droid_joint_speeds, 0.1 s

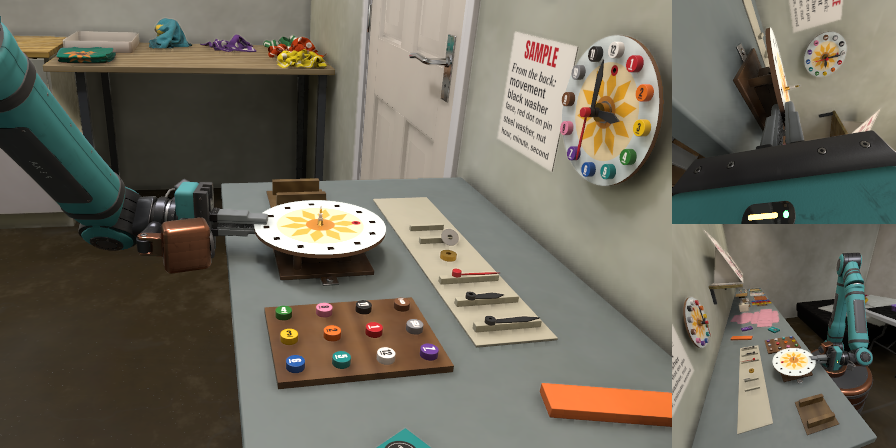R joints -64 -5 144 84 -85 50, 445 276 46, 95 -32 1, -1 0 100, 6. Base. Camera 288 -531 414, 30 86 -41, 95 -31 5

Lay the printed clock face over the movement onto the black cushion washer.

[0.00, 0.00, 0.00, 0.00, 0.00, 0.00, 0.86, 0.000, 0.000, 0.00]
